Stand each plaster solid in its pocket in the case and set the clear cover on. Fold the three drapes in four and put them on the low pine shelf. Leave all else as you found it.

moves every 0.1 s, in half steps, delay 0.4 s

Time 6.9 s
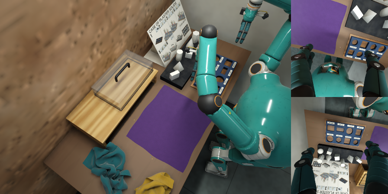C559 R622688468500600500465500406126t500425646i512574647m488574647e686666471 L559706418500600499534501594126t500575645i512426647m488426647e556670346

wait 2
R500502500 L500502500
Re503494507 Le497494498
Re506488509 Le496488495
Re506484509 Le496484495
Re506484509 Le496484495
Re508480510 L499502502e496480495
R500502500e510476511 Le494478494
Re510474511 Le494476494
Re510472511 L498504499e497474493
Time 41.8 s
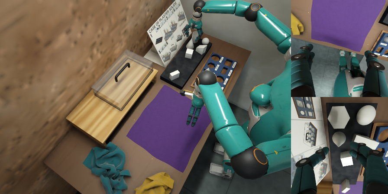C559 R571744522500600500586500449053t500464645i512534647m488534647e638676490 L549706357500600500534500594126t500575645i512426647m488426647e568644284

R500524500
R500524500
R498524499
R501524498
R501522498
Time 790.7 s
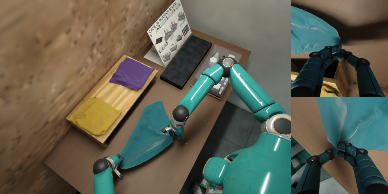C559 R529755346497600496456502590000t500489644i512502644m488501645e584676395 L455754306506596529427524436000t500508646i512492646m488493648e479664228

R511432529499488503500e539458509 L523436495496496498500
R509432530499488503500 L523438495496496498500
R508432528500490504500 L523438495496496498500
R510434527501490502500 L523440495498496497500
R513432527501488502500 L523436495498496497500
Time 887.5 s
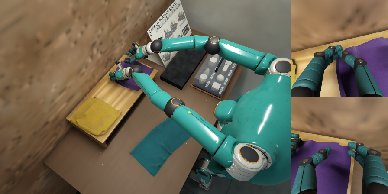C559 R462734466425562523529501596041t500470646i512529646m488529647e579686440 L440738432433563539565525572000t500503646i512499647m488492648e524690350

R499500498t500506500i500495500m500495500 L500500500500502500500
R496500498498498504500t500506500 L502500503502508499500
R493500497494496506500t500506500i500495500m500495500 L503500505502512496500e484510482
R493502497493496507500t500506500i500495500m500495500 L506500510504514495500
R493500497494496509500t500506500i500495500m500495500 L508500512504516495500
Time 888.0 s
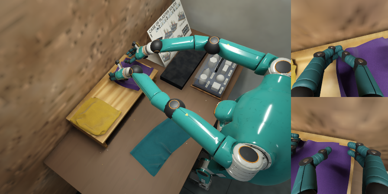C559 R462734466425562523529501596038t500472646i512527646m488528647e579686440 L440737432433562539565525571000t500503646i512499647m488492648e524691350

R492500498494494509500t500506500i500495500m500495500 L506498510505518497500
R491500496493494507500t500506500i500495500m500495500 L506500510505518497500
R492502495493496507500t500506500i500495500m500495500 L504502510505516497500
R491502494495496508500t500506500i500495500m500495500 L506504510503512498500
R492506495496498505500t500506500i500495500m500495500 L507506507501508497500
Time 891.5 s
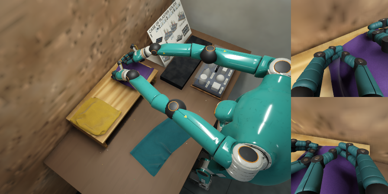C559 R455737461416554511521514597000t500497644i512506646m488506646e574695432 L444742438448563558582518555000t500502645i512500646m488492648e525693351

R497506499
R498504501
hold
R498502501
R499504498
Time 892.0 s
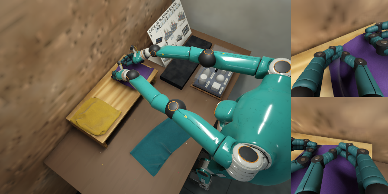C559 R455740461416554510521514597000t500497644i512506646m488506646e572696426 L444742438448563558582518555000t500502645i512500646m488492647e525693351

R501504502
R503504508t500503499
R504502510t500510496i500493497m500493497
R505502508t500518490i500486493m500486493
R507504507t500522486i500482491m500482491
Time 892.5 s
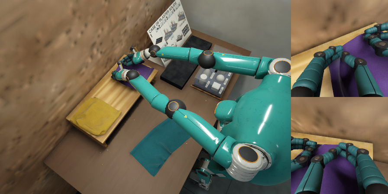C559 R455741460416554510521514597000t500497644i512506646m488506646e571696424 L444742438448563558582518555000t500502645i512500646m488492647e525693351

R507504507i500483491m500483491
R507504507
R507504507
R506502510
R506502510
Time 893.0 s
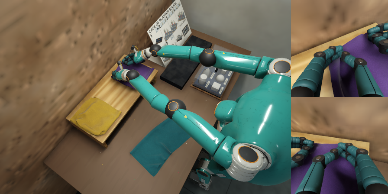C559 R456741463417554510521514597000t500501643i512504645m488504645e573697429 L444742438448563558582518555000t500502645i512500646m488492648e525693351

R506504510
R506504510
R505502508
hold
R501502502
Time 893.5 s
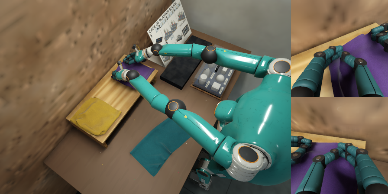C559 R458741465416554510521514597000t500502643i512504645m488503645e576697434 L444742438448563558582518555000t500502645i512500646m488492648e525693351

hold
hold
hold
Le506500506
hold
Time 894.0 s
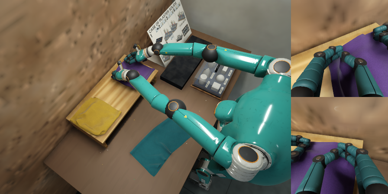C559 R459741466416554511521514597000t500501643i512504645m488502645e577697436 L444742438448563558582518555000t500502645i512500646m488492647e525693351

hold
hold
hold
hold
hold
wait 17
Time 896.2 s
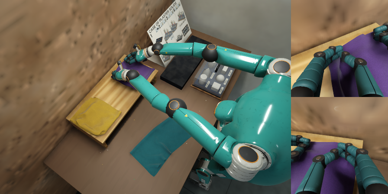C559 R459741466416554511521514597000t500501643i512504645m488502645e578697437 L444742438448563558582518555000t500502645i512500646m488492647e526693351

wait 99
R498498501t500518488i500485492 Le511498510
R498494501t500509493i500493495m500494496 Le511498510
R498486501t500490500i500508499m500509500 Le504502502
R497480499t500478502i500518501m500515501 Le501502497
R493482500502502506500t500480503m500516502
R490486499502504511500t500483503i500513502m500514502
R487490499502504511500
R487488499503504512500
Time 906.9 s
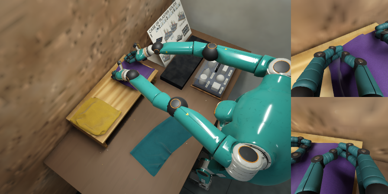C559 R459739466416554511521514597000t500498642i512507644m488506644e578696438 L444742438448563557582518555000t500502645i512500646m488492647e527692353

R489492498502504511500t500498500
R493494500502502506500
R494498499
hold
hold
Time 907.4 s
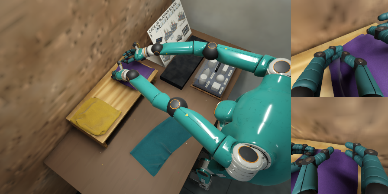C559 R456735466412545515523513596029t500477646i512522646m488522647e578695438 L444742438448563557582518555000t500502645i512500646m488492647e527692353

L502510499
hold
L502508499
hold
Le497506495
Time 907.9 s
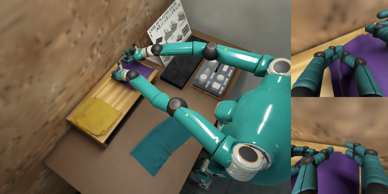C559 R455734466412544516524513596029t500476646i512522646m488523647e578695438 L444742438448563557582518555000t500502645i512500646m488492647e527692352

hold
hold
R497504499t500505500i500496500m500496500
R496504500502502499500i500495500m500495500
R494504499t500505500m500495500 L499508498
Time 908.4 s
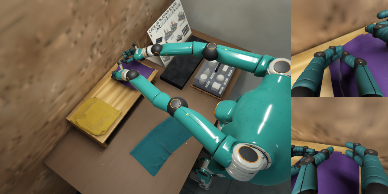C559 R455734466412544516524513596029t500476646i512522646m488523647e578695437 L444742438448563557582518555000t500502645i512500646m488492647e527692353

R492502498504500500500t500505500i500495500m500495500
R490504499505500497500t500505500i500495500m500495500
R490506499505500497500t500505500i500495500m500495500 Le506500506
R490504499503502498500t500505500i500495500m500495500e476502456 Le507500507
R493506500503502498500t500505500i500495500m500495500e474500448
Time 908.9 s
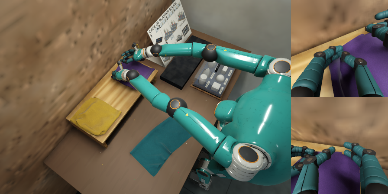C559 R454735466412544517524512596020t500481646i512518646m488518647e576696435 L444742438448563557582518555000t500502645i512500646m488492647e526693352

Rt500505500i500495500m500495500e485498465
R499504498t500505500i500495500m500495500
R500502500t500505500i500495500m500495500
Rt500501500i500499500m500499500
Rt500507497i500495498m500494498
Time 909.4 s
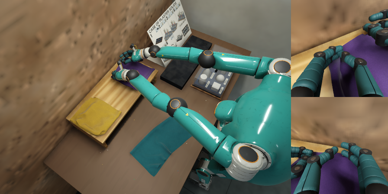C559 R452736465413545519525508597005t500489646i512511647m488511647e571696425 L444742438448563557582518555000t500502645i512500646m488492647e527692352

Rt500515492i500488494m500488494
Rt500522487i500482491m500482491
R498502501503502501500t500519489i500485492
R496506498t500511494i500491496m500490496e500504500
R495508496504504502500t500504497i500496498m500496498e501506497
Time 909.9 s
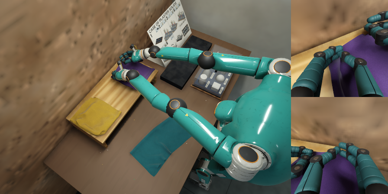C559 R452736465413546519525508597000t500495645i512505646m488505646e570696424 L444742438448563557582518555000t500502645i512500646m488492647e526693352

R496512498506506501500t500498501i500501501m500501501e496508486
R494510494507506503500t500498501i500502501e495508484
R494510494505506504500t500499500m500501500e499508491
R498508497504504502500e500506496
R498506497e501502497
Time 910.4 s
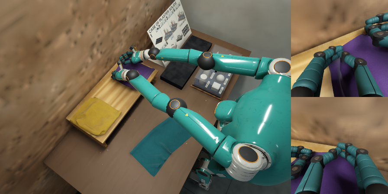C559 R452737465413544522527505596000t500497643i512503645m488503645e570697423 L444742438448563557582518555000t500502645i512500646m488492647e526693352

R499502498500502500500e499500498
hold
hold
Ri500499500
hold
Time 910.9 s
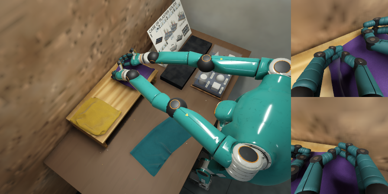C559 R451739464413541527531502595000t500496644i512505646m488505646e570699421 L444742438448563557582518555000t500502645i512500646m488492647e526693352

hold
Rt500501500
Rm500499500 Le508498509
Re504496514
R499502498t500501500 Le508498509
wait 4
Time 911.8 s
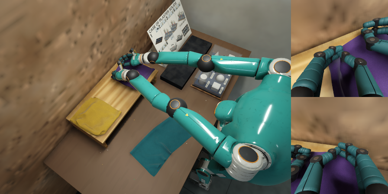C559 R451739464413542528531502595000t500496644i512504646m488504646e570699422 L444742438448563557582518555000t500502645i512500646m488492647e526693352

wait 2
R502498499e507486522
R505500497501498497500e512478537
R510502496501498494500e512472537 Le508498509
R510502496500498493500e512472533 Le511498510
R511500498e509478525 Le512498511
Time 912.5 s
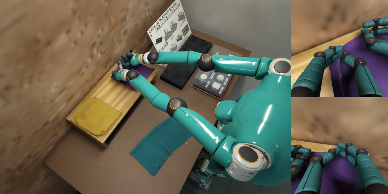C559 R451739464413542528532502595000t500496644i512505646m488504646e570699422 L444742438448563557582518555000t500502645i512500646m488492647e527692352

R507498500500500496500e506484517
R504498500e504492507
Le502502499
hold
hold
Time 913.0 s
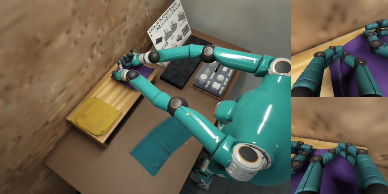C559 R453738463415544528531500595000t500496644i512505646m488504646e573692431 L444742438448563557582518555000t500502645i512500646m488492647e527692353

hold
hold
Le509498511
L500510500
R498502501 Le502500503
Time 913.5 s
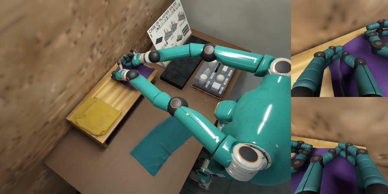C559 R454738463415545528531500595000t500496644i512505646m488504646e573691432 L444742438448563557582518555000t500502645i512500646m488492647e527692353

L500508500
hold
hold
hold
hold
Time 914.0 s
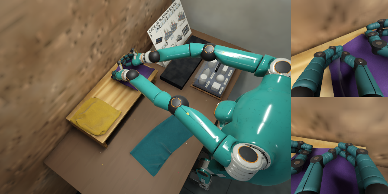C559 R454738463415545528531500595000t500496644i512505646m488504646e574691433 L444742438448563557582518555000t500502645i512500646m488492647e528691354

L500508500502500499500
hold
hold
L500508500500500500500
hold
hold
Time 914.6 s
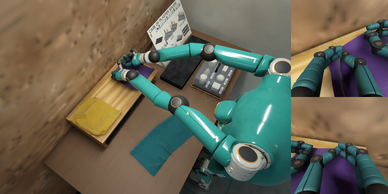C559 R454738463415545528531500595000t500496644i512505646m488504646e573691433 L444742438448563558582517555000t500502645i512500646m488492647e528691355

L498508501502500499500
hold
hold
hold
hold
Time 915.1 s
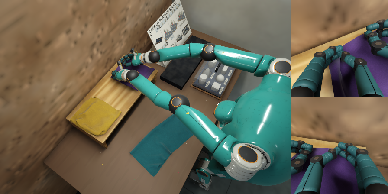C559 R454738463415545528531500595000t500496644i512505646m488504646e573691433 L444742439447562558582518555000t500502645i512500646m488492647e529691355

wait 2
Le503512501
hold
L500506500500500500500
hold
L496496505e476508477
L496494505e453506456
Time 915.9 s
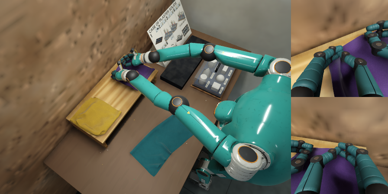C559 R454738463415545528531500595000t500496644i512505646m488504646e573691433 L444742439447562558582517555000t500502645i512500646m488492647e529692355

L499502498t500477486i500517491m500521490e464498466
Lt500482490i500513493m500518492
L500494500505500504500t500487494i500509496m500513495
L500498500509500506500
L500502493509500506500t500486493i500510495m500514494
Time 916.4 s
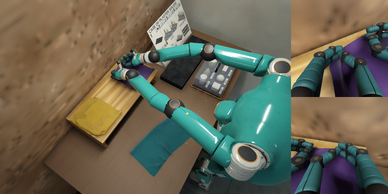C559 R453738463415545528531500595000t500496644i512505646m488504646e573691433 L443741439447562558582517555000t500502645i512500646m488492647e524693351

L505504492509500506500t500487493i500510495m500513494
L506500494509500506500
L507502496509500506500
L505504492509500506500
L505504492509500504500
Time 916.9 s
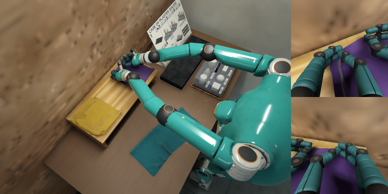C559 R453738463415545528531500595000t500496644i512505646m488504646e573691433 L443741438445556561581518556000t500503646i512499647m488492648e516691342

L502500496507500503500
L502500499
hold
hold
hold
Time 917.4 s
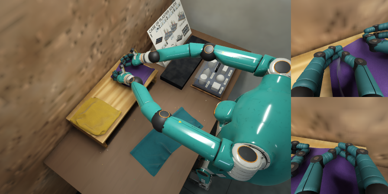C559 R453738463415545528531500595000t500496644i512505646m488504646e573691433 L445741437442548566580517558000t500502646i512499647m488492648e511690335

R500498500 L500500500
R500494500e502494515 L500496500e494492499
Re505492530 L498494501e481494493
Re506496543 Le471502485
R500498500e506500546 Le466506484
R500494500e506502543 L498494501e469506484
R500496500e503504534 L500496500e475506487
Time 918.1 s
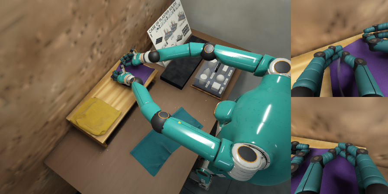C559 R453737463415545528531500595000t500496644i512505646m488504646e574691434 L445740437442547566580518558000t500502646i512499647m488492648e510689334

R500500500e502506522 L502502499e483508492
R498498501e500502512 Le491504496
R500500500
hold
hold
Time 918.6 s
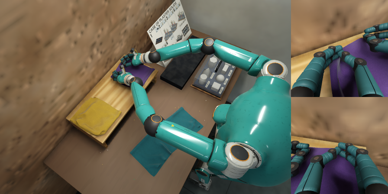C559 R454738463415545528531500595000t500496644i512505646m488504646e575691445 L445741437442548566580518558000t500502646i512499647m488492648e502691330

hold
R500504500
hold
R498502501 L499502503
R497504502499498498500 L499502503499500498500
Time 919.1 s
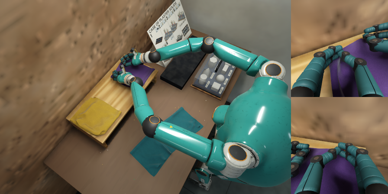C559 R453737463415545528531500595000t500496644i512505646m488504646e575691446 L445740437442547566580518558000t500502646i512499647m488492648e501692329

R494506502500498496500 L498502504497502495500
R492504503498498494500 L498500504496502493500
R492506503497498492500 L496500505496500493500
R490504504497498492500 L497502507497500495500
R490504504498498494500 L499502506497502495500
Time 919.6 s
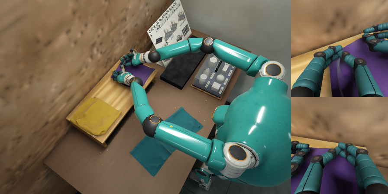C559 R453738464415546527530500595000t500496644i512505646m488504646e574691446 L445741437442549566580517557000t500502646i512499647m488492648e501692330

R492504505498498494500 L498500504496502493500
R492504503498498494500 L496500505496502493500
R494504502 L499500506
R496504500501500497500 L499500503499500498500
Rt500506498i500496498m500495498
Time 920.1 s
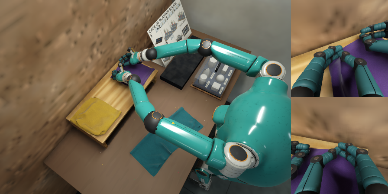C559 R451739464418552524528500596000t500496644i512505646m488504646e571691441 L444741439446554565582515556000t500502646i512499647m488492648e503690333

Rt500514492i500489494m500488494
Rt500522486i500482490m500482490
Rt500520487i500483491m500483491
R500500500
Rt500518489 L500502500
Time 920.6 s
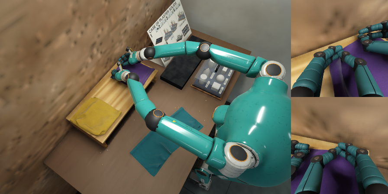C559 R450740464420555523528500596000t500497644i512504646m488504646e569693437 L444741439448557564582513555000t500502646i512499647m488492648e504689335

L500504500
L500506500
L500506500
L500506500
L500506500
L500508500
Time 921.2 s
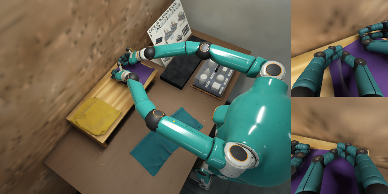C559 R450740464420555523528500596000t500500643i512502645m488502645e569693437 L444741439448557564582513555000t500502646i512499647m488492648e504689336

Lt500486493m500514494
Lt500483491i500513493m500516493
Lt500481489i500515492m500518492
Rt500512493i500489495m500489495 Lt500479487i500516490m500520490
Rt500518489i500485492m500485492 Lt500476485i500519489m500523489
R498504501m500484491 Lt500475484i500519489m500523488
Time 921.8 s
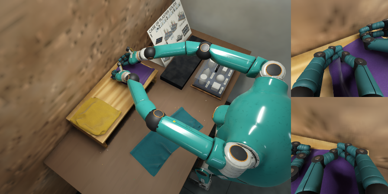C559 R450740464420555523528500596000t500500643i512502645m488502645e569693437 L444742439448556564582514555000t500502646i512499647m488492648e504690336

R497508502t500518488i500484491 L500508500499500498500
hold
R499506503 L500506500
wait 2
Rm500485492
R501504502
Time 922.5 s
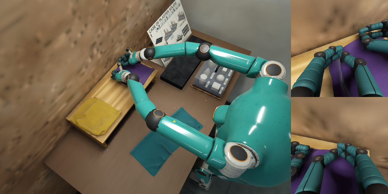C559 R449741464419555523528500596000t500501643i512502645m488502645e568694437 L444742439448556564582514555000t500502646i512501646m488492648e504690336

R503504505
R505502508
R506502510
R506504510
R506502510
R506502510
R506502510
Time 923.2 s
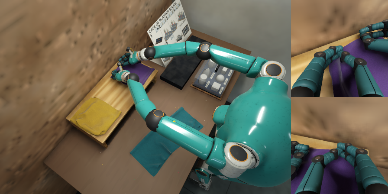C559 R450741465419555523528500596000t500501642i512502645m488501645e569694438 L444742439448557564582514555000t500502646i512501646m488492648e504690336

R506502510
R506502513
R506502510
R505502508
R505502508
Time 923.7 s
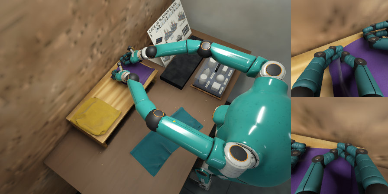C559 R452741467419555523528500596000t500501642i512502645m488501645e570693440 L444742440448557564582514555000t500502646i512501646m488492648e504690336

R506502510
R506502510 L500508500
hold
hold
R500504500
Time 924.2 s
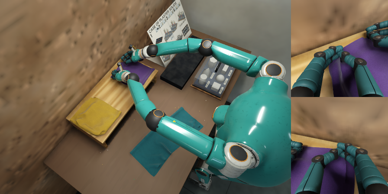C559 R454741470419555523528500596000t500501642i512502645m488501645e572692443 L444742440448557564582513555000t500502646i512501646m488492648e504690336

hold
hold
hold
hold
hold
